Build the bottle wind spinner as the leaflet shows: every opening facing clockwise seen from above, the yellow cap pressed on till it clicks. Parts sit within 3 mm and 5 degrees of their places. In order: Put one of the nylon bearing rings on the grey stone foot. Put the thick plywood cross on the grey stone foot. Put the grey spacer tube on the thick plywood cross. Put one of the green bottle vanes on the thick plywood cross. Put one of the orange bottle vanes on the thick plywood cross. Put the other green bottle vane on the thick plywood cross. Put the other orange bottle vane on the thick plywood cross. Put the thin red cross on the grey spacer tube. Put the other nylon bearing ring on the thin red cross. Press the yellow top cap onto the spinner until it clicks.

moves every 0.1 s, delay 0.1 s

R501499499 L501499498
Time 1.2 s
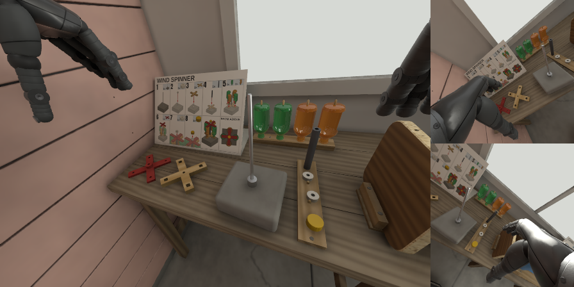C535 R540522277500600500539500592096t515488623i521606624m504606625r487607622l472604602e598500222 L454510306500600500461500408096t515512623i521394624m504394625r487393622l472396602e390517282 E525515

R500497498 L500496498
R500492497501500500500e500498504 L500491497501500500500e500494499
R499485496e499493504 L499485496e499487497
R499479495e498487503 L499479495e498481496
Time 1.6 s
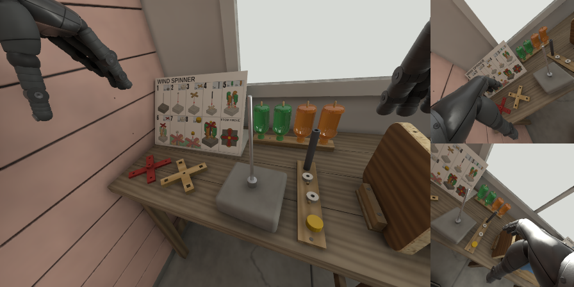C534 R540522277500600500539500592096t515488623i521606624m504606625r487607622l472604602e598501223 L454510306500600500461500408096t515512623i521394624m504394625r487393622l472396602e391518283 E525515

R499475496e497483500 L499476495e500478497
R500471497501500500500e496480499 L500471497501500500500e503476500
R501471499e496479498 L501471498e504476500
R501473499e496478497 L501472499e503476499
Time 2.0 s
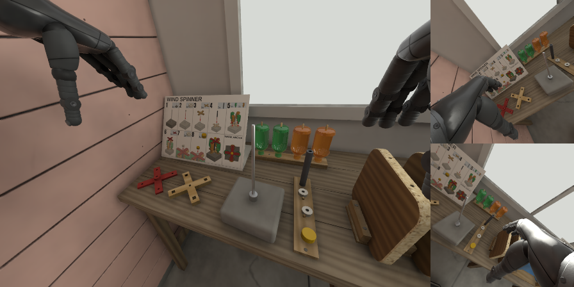C531 R544525284500600501540499592096t515488623i521606624m504606625r487607622l472604602e601508230 L457513314501600501460501408096t515512623i521394624m504394625r487393622l472396602e394523291 E525515

R501476499e496478496 L501475499e501477497
R500476499e497478495 L501475499e501478497
R500478499e497479495 L501477499e500479497
R501477499e497479495 L501477499e500479497
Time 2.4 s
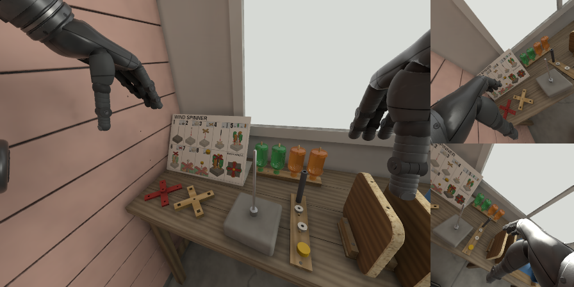C527 R547528292500600501541499591096t515488623i521606624m504606625r487607622l472604602e602512236 L462516322500600501459501409096t515512623i521394624m504394625r487393622l472396602e399527299 E525515

R501477499e497479495 L501476499e500479497
R501477499e497478495 L501477499e500478497
R501476499e496477495 L501475499e501478497
R501477499e497478495 L501477499e501479497
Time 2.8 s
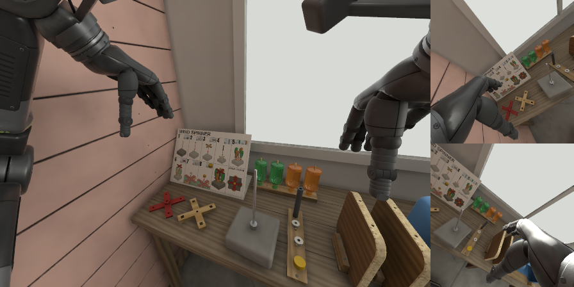C524 R551532299500600501541499591096t515488623i521606624m504606625r487607622l472604602e604516240 L465520330500600501459501409096t515512623i521394624m504394625r487393622l472396602e403530305 E525515

R501477499500500500500e496479496 L501477500e501479497
R501478500e496479496 L501478500500500500500e502480498
R501479500e497480496 L501479499e501481498
R501479499500500500500e497480496 L501478499e502480499
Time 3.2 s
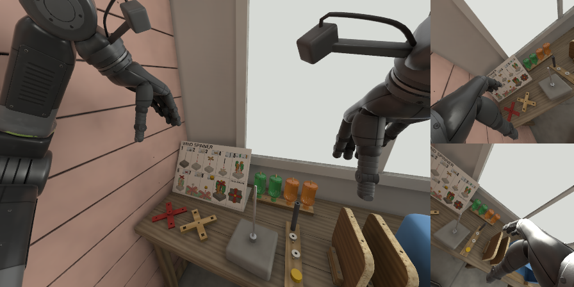C521 R554534305500600501541499591096t515488623i521606624m504606625r487607622l472604602e606519244 L468522336500600501459501409096t515512623i521394624m504394625r487393622l472396602e406533311 E525515

R501478499e497480497 L501477499500500500500e502480499
R501477499e497479497 L501477499e503479499
R502478499500500500500e498479497 L501478499e502479498
R502479499e498480497 L501478500500500500500e501479497
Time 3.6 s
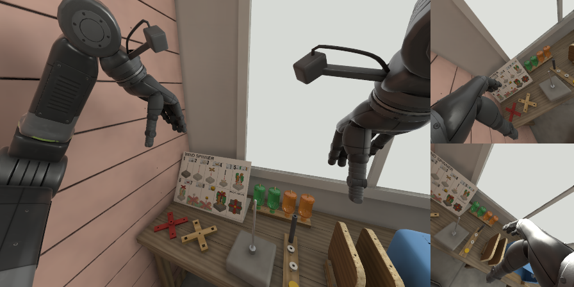C519 R557537311500600501542499591096t515488623i521606624m504606625r487607622l472604602e607521248 L471525342501600500458501409096t515512623i521394624m504394625r487393622l472396602e410536315 E525515

R501482500e499482498 L502481500e500481498
R501487500500500501500e500486499 L502487500e499485498
R501492500e500493501 L502493500500500500500e499491499
hold
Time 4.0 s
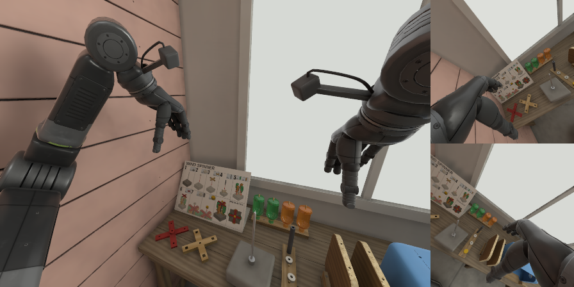C518 R559540315500600500542500591096t515488623i521606624m504606625r487607622l472604602e608524251 L473528346500600500458500409096t515512623i521394624m504394625r487393622l472396602e411538319 E525515

R501499499
R501498499500500500500 L500497499500500500500
L500497498
hold
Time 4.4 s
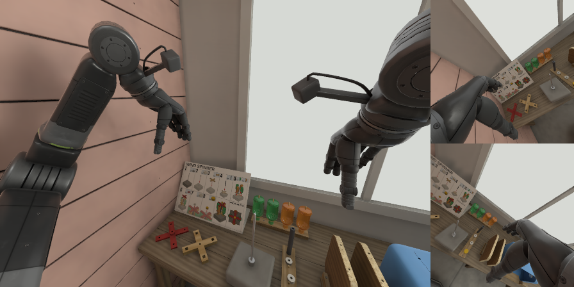C518 R559540315499600500542500591096t515488623i521606624m504606625r487607622l472604602e608524251 L473528347500600500458500409096t515512623i521394624m504394625r487393622l472396602e411538318 E525515

B501500500
L501498498 B507497503
B519493509
B533488515
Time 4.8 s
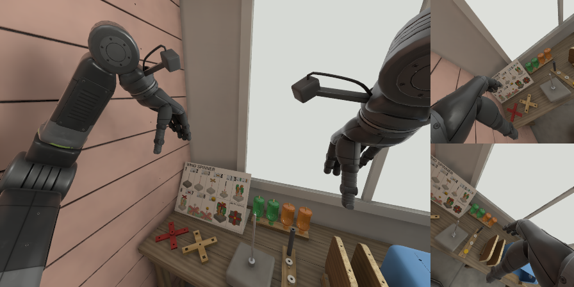C517 R559540315500600500542500591096t515488623i521606624m504606625r487607622l472604602e609524251 L473528346501600500458500409096t515512623i521394624m504394625r487393622l472396602e412538319 E525515

R506502504 B545485519
B552482522
B555481524
B553482523
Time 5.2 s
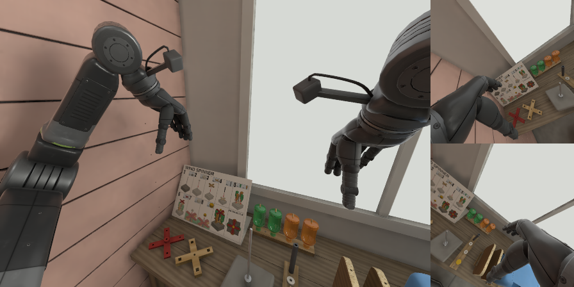C518 R559541315499600500542501591096t515488623i521606624m504606625r487607622l472604602e607524248 L474528347500600500458500409096t515512623i521394624m504394625r487393622l472396602e410537318 E525515

B548484521
B537487517
B525491511
B512495505
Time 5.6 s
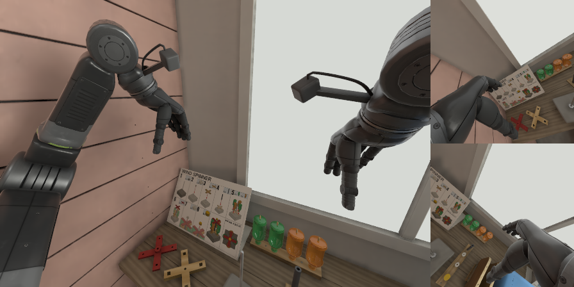C518 R558541314499600500542501591096t515488623i521606624m504606625r487607622l472604602e606524248 L473528346500600499458499409096t515512623i521394624m504394625r487393622l472396602e409537316 E525515

hold
hold
hold
hold
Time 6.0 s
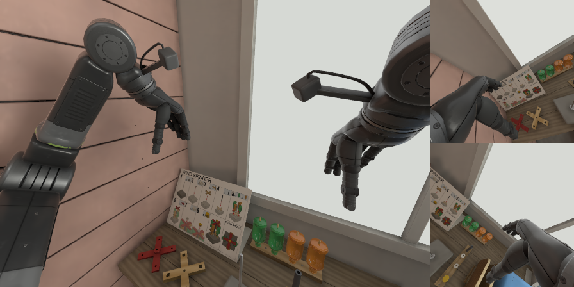C518 R558540314500600500542500591096t515488623i521606624m504606625r487607622l472604602e609524251 L473527346501600500458500409096t515512623i521394624m504394625r487393622l472396602e411538319 E525515

hold
hold
hold
hold
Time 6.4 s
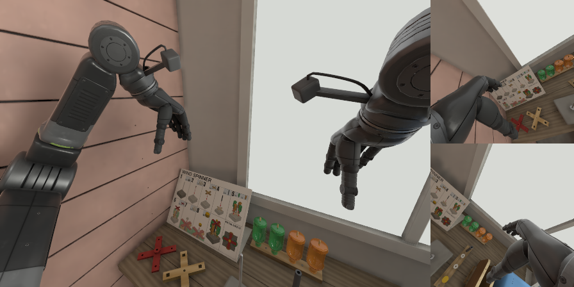C518 R559540315499600500542500591096t515488623i521606624m504606625r487607622l472604602e608524251 L473528346500600500458500409096t515512623i521394624m504394625r487393622l472396602e411538318 E525515

hold
hold
E500501
E495516
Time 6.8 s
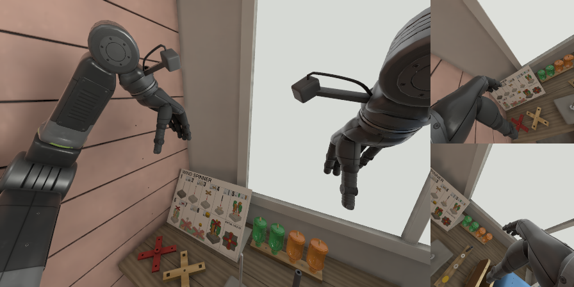C518 R559540315500600500542500591096t515488623i521606624m504606625r487607622l472604602e608524251 L473528346500600500458500409096t515512623i521394624m504394625r487393622l472396602e411538319 E525515

E487545
E478578
E472601
E471606
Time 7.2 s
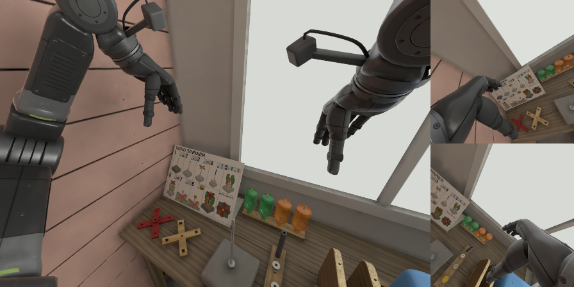C529 R554536319500600500536500593096t515488623i521606624m504606625r487607622l472604602e607519258 L467523345500600500464500407096t515512623i521394624m504394625r487393622l472396602e406533314 E522526

E475590
E484559
hold
hold
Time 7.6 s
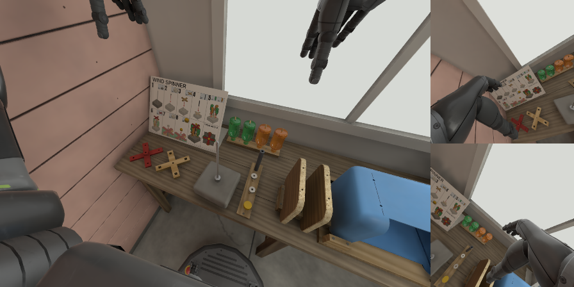C550 R545528327500600500527500596096t515488623i521606624m504606625r487607622l472604602e604512272 L455516345500600500473500404096t515512623i521394624m504394625r487393622l472396602e398526308 E516547

hold
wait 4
Ri499500500m500493500r500499500
Ri497500500m500467494r500480501l501492504
Ri495500500m501444473r501448487l503463506
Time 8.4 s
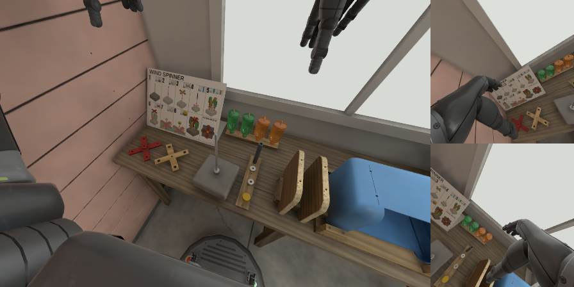C551 R544528328500600500527500596096t515488623i521606624m504605625r487607622l472604602e603512273 L455516345500600500473500404096t515512623i521394624m504394625r487393622l472396602e398525308 E516548

Ri495500500m502448456r502437457l507439486
Rm501470460r502456447l507444457
Rr502484459l505472452
Rr501498486l501496470
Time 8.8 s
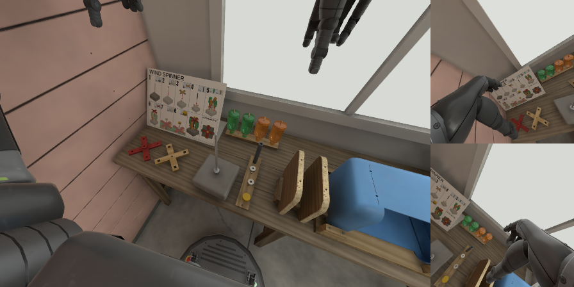C551 R544528328500600500527500596073t515488623i516605624m505545586r489541585l478543591e603512273 L455516345500600500473500404096t515512623i521394624m504394625r487393622l472396602e398525308 E516548

Rm501499494r500500498l500501493
Rm501500495r500500498l500500498
Rr500501497
R499505498500501501500t500505502i500489502m500500499r500500496l500500498
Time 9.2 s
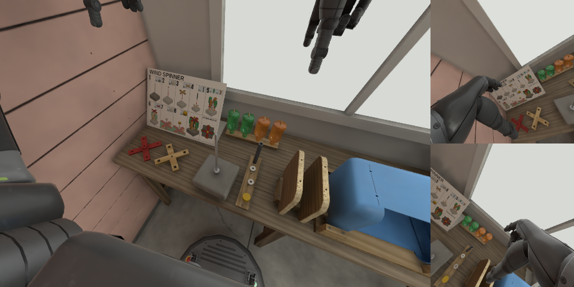C551 R544528328500600500527500596072t515488623i515605624m506543575r490540570l479539562e603512273 L455516345500600500473500404096t515512623i521394624m504394625r487393622l472396602e398525308 E516548

R495514497501504502500t500511502i500483502r500500498e501497497
R489527495501508503500t500511501i500484501e501492493
R485538493502511504500t500512500i500489500e499492495
R482547492502513505500t500510500i500489500e496501504
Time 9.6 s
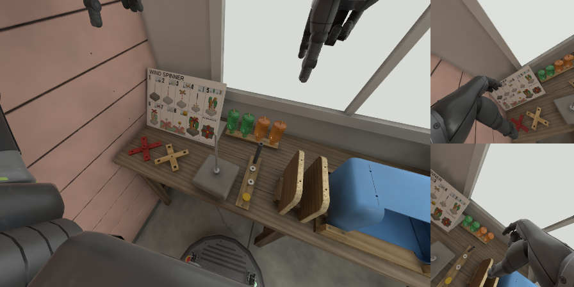C551 R542533327497600501532500595055t515497625i515590626m506543574r490540566l479539560e604511272 L455516345500600500473500404096t515512623i521394624m504394625r487393622l472396602e398525308 E516548

R480551492503514506500t500511500i500488500
R480551493503514506500t500512500i500490500
R481552493503514506500t500510500i500495500
R483553494503514506500t500509500i500497500
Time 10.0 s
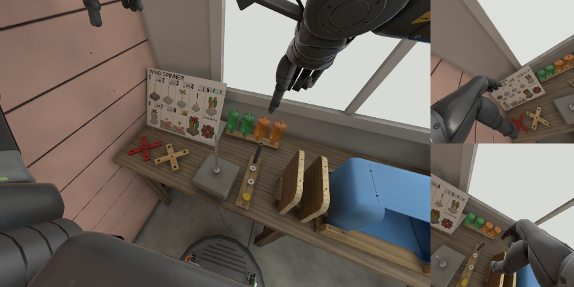C551 R534553325491599505548500588036t515510625i515577626m506543574r490540566l479539560e601512275 L455516345500600500473500404096t515512623i521394624m504394625r487393622l472396602e398525308 E516548

R486554495504514505500t500506499i501490498m500500499r500500499l500500499
R491554497504515505500t500499500i500499500m500501500r500501500l500501500
R495555500505516505500t500502500m500501500r500501500
R500555503505516505500t500501500m500500501r500500501
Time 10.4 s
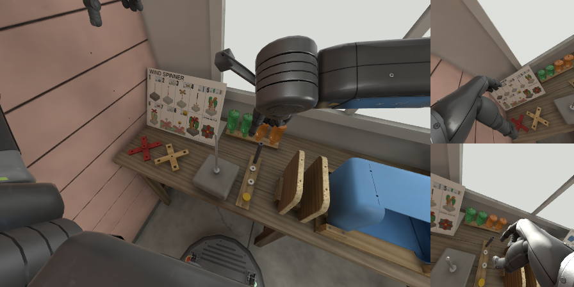C551 R528574324486598512564500577024t515518624i516570625m506543574r490540566l479539559e596520283 L455516345500600500473500404096t515512623i521394624m504394625r487393622l472396602e398525308 E516548

R504555504505515505500
R509554506505515505500r500499500l500499500
R513553508505514504500
R516551510505514503500
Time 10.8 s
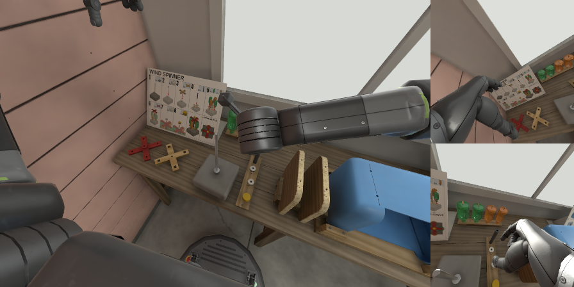C551 R529596326483596522579500561025t515519624i515574626m506544575r490540567l479539560e592533290 L455516345500600500473500404096t515512623i521394624m504394625r487393622l472396602e398525308 E516548

R517552511506514503500
R517551511506514503500
R518551511506514503500
R517547510505513502500
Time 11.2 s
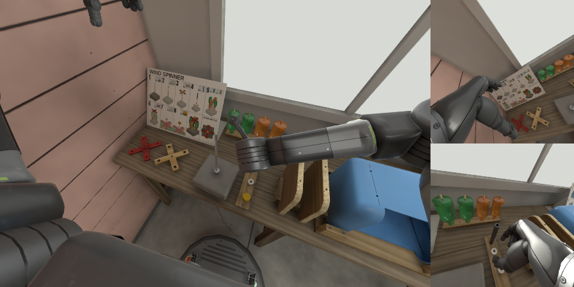C551 R535617331484593532589500545025t515519624i515574626m506544575r490540566l478539560e592547292 L455516345500600500473500404096t515512623i521394624m504394625r487393622l472396602e398525308 E516548

R514542507505511502500
R509534504503507501500
R505526502
R502516500501501500500
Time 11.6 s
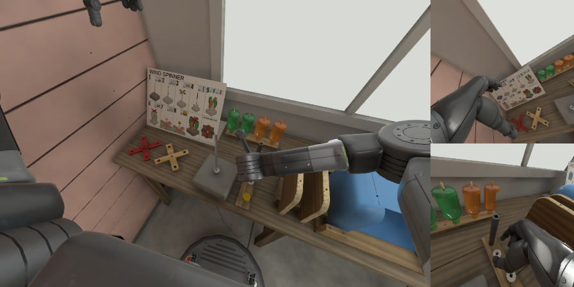C551 R540634335487591540595500532025t515519624i515574626m506544575r490540566l478539560e591559292 L455516345500600500473500404096t515512623i521394624m504394625r487393622l472396602e398525308 E516548

hold
R500501499
hold
hold
hold
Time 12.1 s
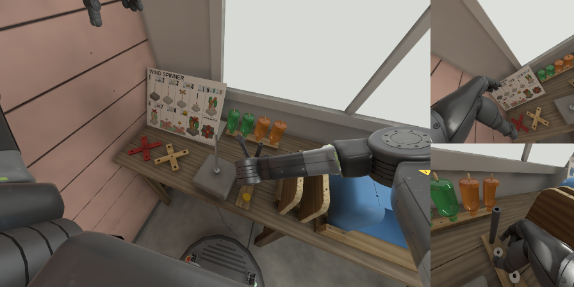C551 R540639335487591540595500531025t515519624i515574626m506544575r490540566l478539560e590562292 L455516345500600500473500404096t515512623i521394624m504394625r487393622l472396602e398525308 E516548

hold
R501498498
hold
hold
R501498499
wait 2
R501507499
